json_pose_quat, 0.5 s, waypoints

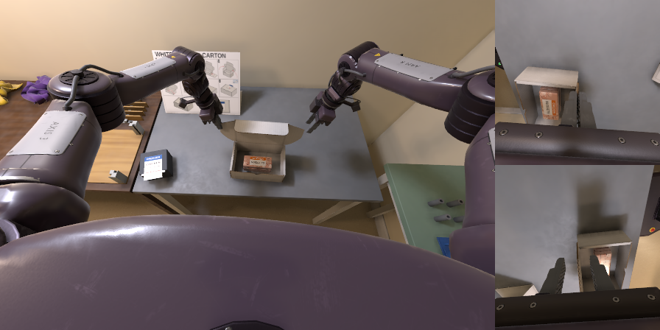R 609 -193 227, -2 24 -97, -100 0 2, 36. L 609 168 186, -3 -25 -97, 100 0 -3, 2. Base. Camera 121 6 810, 45 4 -89, 9 -100 0
{"right": {"position": [0.609, -0.193, 0.227], "rotation": [0.079, -0.699, 0.704, 0.095], "gripper": 0.036}, "left": {"position": [0.609, 0.168, 0.186], "rotation": [0.081, 0.701, 0.702, -0.099], "gripper": 0.002}, "base": [0.000, 0.000, 0.000]}

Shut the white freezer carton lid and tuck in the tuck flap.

{"right": {"position": [0.609, -0.180, 0.186], "rotation": [0.074, -0.701, 0.703, 0.093], "gripper": 0.000}, "left": {"position": [0.609, 0.167, 0.185], "rotation": [0.076, 0.702, 0.701, -0.098], "gripper": 0.000}}
